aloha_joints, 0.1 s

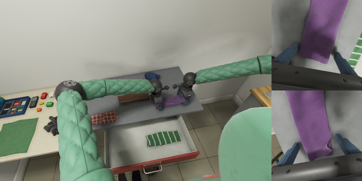R joints 89 56 -119 110 -99 57 -30, 683 -308 779, 1 10 -99, 100 -9 0, 99. L joints 85 15 -114 96 -96 58 -13, 700 -124 779, -1 -14 -99, -100 9 0, 100. Torso joints 710. Base. Camera 145 148 1645, 64 -13 -75, -28 -96 -7
[1.491, 0.269, -1.985, 1.667, -1.674, 1.004, -0.233, 0.91, 1.545, 0.977, -2.072, 1.912, -1.736, 0.992, -0.516, 0.90, 0.710, 0.000, 0.000, 0.000]

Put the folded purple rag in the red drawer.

[1.485, 0.267, -1.987, 1.661, -1.679, 1.000, -0.234, 0.91, 1.540, 0.976, -2.073, 1.910, -1.739, 0.988, -0.516, 0.90, 0.710, 0.000, 0.000, 0.000]
